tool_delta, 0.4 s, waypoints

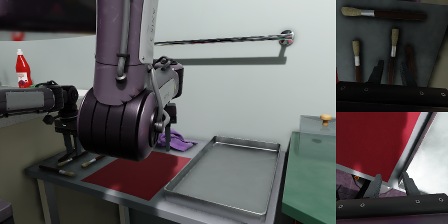R -40 266 656, 0 100 0, 100 0 -1, 46. L -361 350 855, 0 100 0, -88 0 47, 36. Base. Camera 1104, -1 25 97, 100 4 0

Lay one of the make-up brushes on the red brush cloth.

R500500500500500500500 L498499526 B500500500
